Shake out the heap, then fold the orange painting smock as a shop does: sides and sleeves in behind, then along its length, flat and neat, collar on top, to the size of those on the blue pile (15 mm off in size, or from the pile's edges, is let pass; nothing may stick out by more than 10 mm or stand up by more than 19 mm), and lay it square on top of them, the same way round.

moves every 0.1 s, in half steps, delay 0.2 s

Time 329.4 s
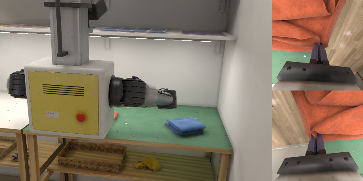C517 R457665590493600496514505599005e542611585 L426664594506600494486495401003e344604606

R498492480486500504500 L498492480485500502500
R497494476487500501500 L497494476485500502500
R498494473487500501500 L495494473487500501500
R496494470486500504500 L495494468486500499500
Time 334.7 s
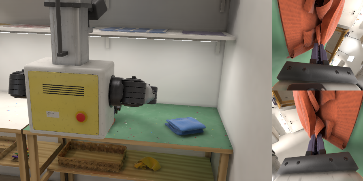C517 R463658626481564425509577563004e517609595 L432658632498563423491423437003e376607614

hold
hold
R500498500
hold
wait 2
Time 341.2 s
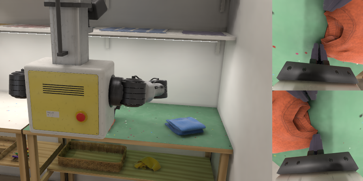C517 R464664647487599501514501599000e530600594 L437665651512599497486499401003e362599614

R510464508485500498500 L496464512486500504500
R510464508483500499530 L493464511484500505519
R510466508484500500500e486480508 L492466510485500507500
R506474506488500500500e490482506 L495474508489500505500
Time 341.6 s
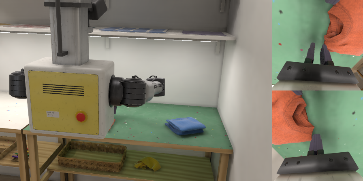C517 R466658649489599491514511598000e527598595 L436658654509599488486489402024e365596615

R504486502 L499486505
R502498499497500499500
hold
hold
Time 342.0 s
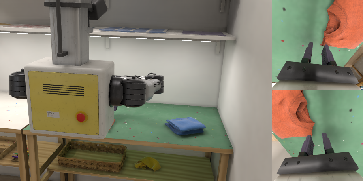C517 R467653650489598484514518597030e525595597 L435653656506598481487482403030e368594616

hold
hold
hold
R487496463504500500496 L500502488503500501496
R477490427509500499491 L500502477506500499491
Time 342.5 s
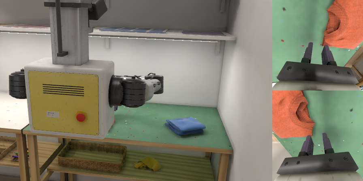C517 R467654650489598483514518597030e525595597 L435654656506598481487482403030e368594616

R473490413509500499500 L501502471510500497500
R473494421509500499487e533488489 L501502474510500497486
R472494430509500499500 L499500479511500498500
R474494438509500499490 L499500479509500499495e482494497
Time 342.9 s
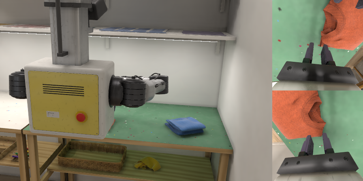C517 R463652638489599488514513598030e532594594 L435654652507599485486486402021e364594615

R476496445509500499500 L503502477508500498500e485492498
R475498452508500502496 L503504477508500498497
R477498462508500502500 L502504480510500497500
R480500470509500499500 L501504483508500498500
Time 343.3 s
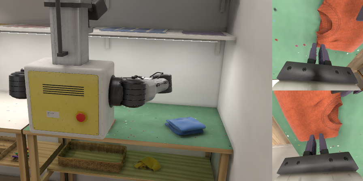C517 R457651623490599496514505599009e536592593 L435654646509599493486494401006e359593614

R477508477 L503510482
R475516482 L503516482502500499500
R477522486 L501522483
R482526490 L501526486
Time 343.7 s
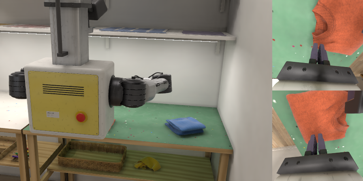C517 R453651618490599501514500599008e535593594 L436655643510599497486499401005e357594613

R491532494 L500528493
R498534497 L501528497
R500530500 L502524499
R499524498 L500518500
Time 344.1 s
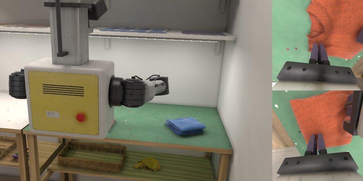C517 R449658616490599501514500599008e531598594 L436661640511599498486499401005e357597613

R500512496 L496510498
R500504493 L491504496
R498500489 L487502494
R497500488 L482502494
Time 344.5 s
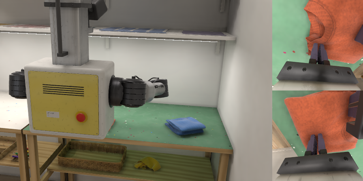C517 R449662615490599501514500599008e531600594 L435664640511599498486499401005e356599612

R497500488 L484502496
R498498489500500500505 L486498497500500500504
R500488493 L492488498
R501474497 L496476500501500502507
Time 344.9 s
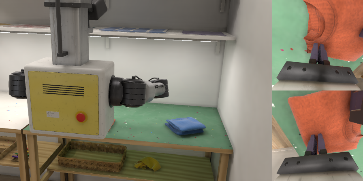C517 R448662613490599501514500599008e531600594 L433665639511599498486499401005e354599612

R503464501 L498468501e498476504
R505460501500500500509 L499462503500500500512
R513468506 L494466506
R526476512500500500509 L492472510500500500510
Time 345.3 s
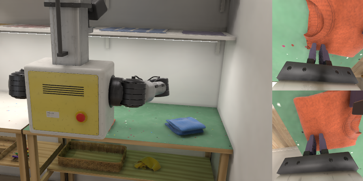C517 R449657612490599501514500599013e532597594 L431660639510599498486500401012e352596612

R547482523e535478488 L488478519
R562484533500500500510 L484480528500500500510
R577490542 L480482536
R583494544 L479484534
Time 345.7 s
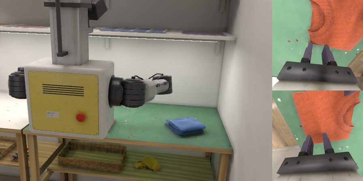C517 R454651615490599501514500599031e537593592 L430654641510599498486500401031e351592612

R554498528 L487490522
R520498509 L495498508
hold
R497500499
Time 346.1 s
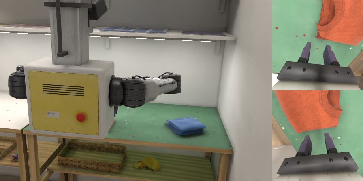C517 R469650622489599501514500599040e547591587 L426651647510599498486500401040e350591611

hold
hold
L503500501
hold
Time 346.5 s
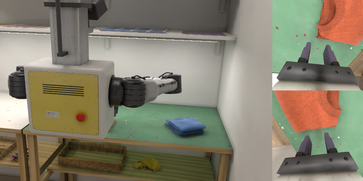C517 R469650623490599501514500599040e547591587 L426651648510599498486500401040e350591611

hold
hold
R493502523495500499506 L507508496494500501506
R488506545488500500512 L514516492490500503512
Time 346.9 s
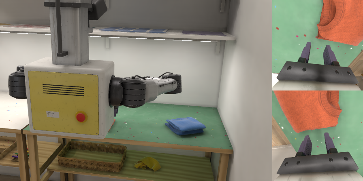C517 R469650623490599501514500599040e547591587 L426651648510599498486500401040e350591612

R484508552487500501500 L516518492489500505500
R488512545487500498518 L516518492489500505518
R488520538489498497500 L517520490488500503500
R489526532488500500512 L517518490488500503513
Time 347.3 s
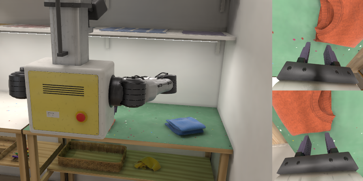C517 R467651631490599494514508599047e541592590 L429654646508599492486493401047e353593612

R491532527488500500500 L517516490489500505500
R495536522490500499500 L516516492490500503500
R497524514493500500500 L510512494492502502500
hold
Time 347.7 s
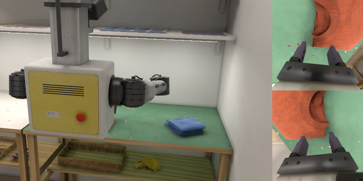C517 R464658638490598484513517598064e531597594 L433658644505598482487483402064e360596614

R500500500 L500500500500500500500
R500500500502500499500
Re499490503
R500500500
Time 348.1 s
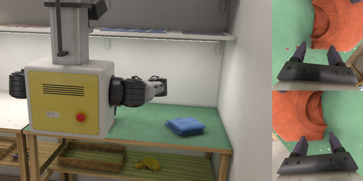C517 R464659638490598482513519597064e530598595 L433659644505598481486481403064e361596614

hold
hold
hold
Le501490502
L498500501
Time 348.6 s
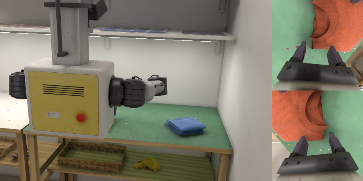C517 R464659639491598483513518597064e530597595 L433659644505598481486482403064e361596614

hold
hold
hold
R500514500 L500514500
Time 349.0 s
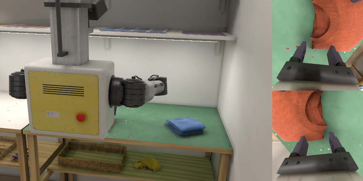C517 R464659639491598483514518597064e530597595 L433659644505598481486482403064e361595614

R503526501 L500528500
R502532499 L501534497
R501530497 L501530497
R500518496 L498518497
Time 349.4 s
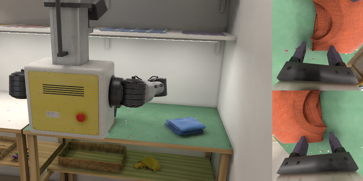C517 R465663639491598483513519597064e529599595 L433663644505598481486481403064e362598614

R499506494 L499506494
R499502491 L499502491
R498502489500500500495 L498502489500500500495
hold
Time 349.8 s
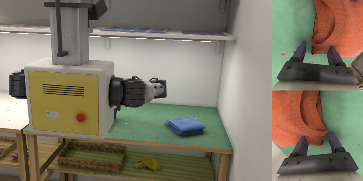C517 R464666638491598483514518597064e529600594 L433666643505598481486482403064e362599614

R500504496
R501504497498500501495 L500502496498500501500
R500502496497500499495 L499502494498500501495
R500502493496500500495 L500502493496500500495
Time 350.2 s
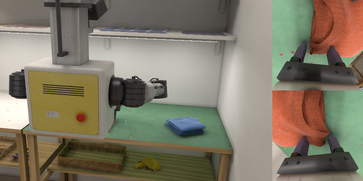C517 R464666637491598483513518597056e530601594 L433666642505598481486482403059e361599613

R499502491496500500495 L500502493496500500495
R499502491496500500495 L500502493496500500495
R498502492496500500495 L499502491496500500495
R499502494494500501495 L499502491494500501495
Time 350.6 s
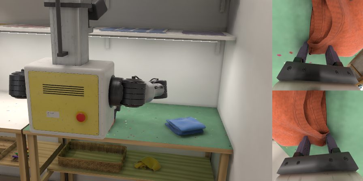C517 R464666635491597480513521597047e530601594 L433666641504598478486479403050e361600613

R498502492494500501495 L499500491494500501495
R499502491494500501495 L499500491493500500495
R499502491494500501495 L498502492493500500495
R499502491491500501495 L499502494492500502495
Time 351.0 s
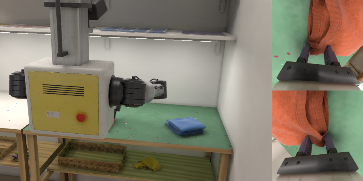C517 R464666634490597476513525596037e529602594 L433666639504597474486475404040e361600613

R498502492491500501495 L498500492492500502495
R498502492491500501495 L499500491491500501495
R499502491489500502495 L498500492488500500495
R499502491488500503495 L500500493487500501495
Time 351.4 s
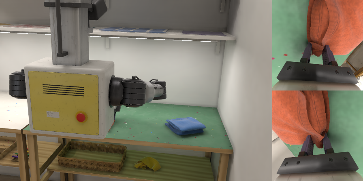C517 R464666633489595471513530594028e529602594 L432666638503595469487470406031e362601613

R500500493485500502495 L500500493485500502495
R499500491485500502495 L500500493485500502495
R498502492485500502495 L499500494487500501495
R498502492491500501495 L499500494491500501495
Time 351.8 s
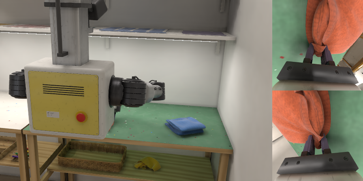C517 R464665632488592462512539591019e527604594 L432666637502592460487461409021e364602613

R500500493496500500495 L498500492497500502495
R500500493499500498495 L499500494499500503495
R500502496 L500502496500500500495
R499504498500500500497 L499502498500500500496
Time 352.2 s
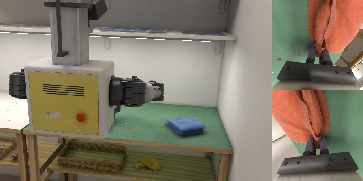C517 R464665631487589457513544589012e526604594 L432665636501589455488456411013e365603614

hold
R501504497500500500497 L499502498500500500497
hold
R499504498500500500497 L499502498500500500497
hold
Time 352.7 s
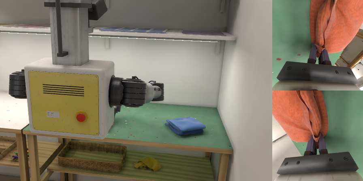C517 R464665630487589457512545589010e526605594 L432665636501589455487456411010e365603614

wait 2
R501490497502500499500 L499490498
R500478496 L498476497
R500470496e508476505 L499468494
R500466496 L499468494
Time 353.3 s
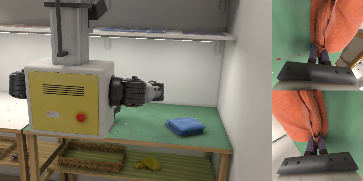C517 R463664630487589457512545589009e526604594 L432664635501589455487456411010e365602614

R499464494 L499466494e490474503
R498466489 L499464491
R499466487 L499466487
R498466485 L497466483
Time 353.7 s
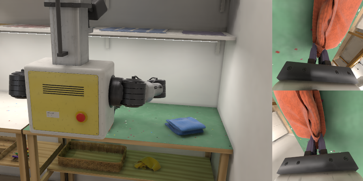C517 R463657629487590457513544589009e529599595 L432656634501590455487456411010e362597614

R498464480 L498466480
R498468480 L498466480
R499480487 L497478488
R500492496
